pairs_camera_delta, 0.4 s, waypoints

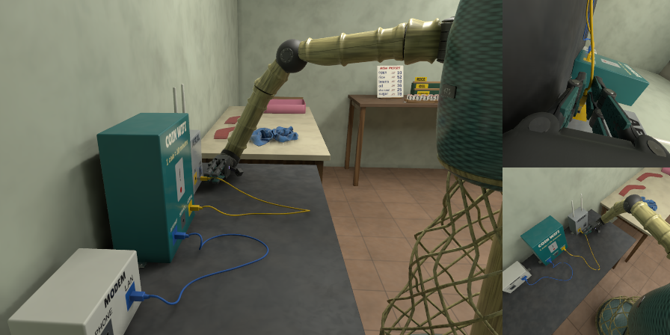R -140 35 1283, -22 33 -92, 0 -94 -34, 12. Base. Camera 502, 0 -95 -33

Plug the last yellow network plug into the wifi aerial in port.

position x=-13 y=+0 z=+1 rotation rx=+0.0 ry=+0.1 rz=+0.0 grip=-12
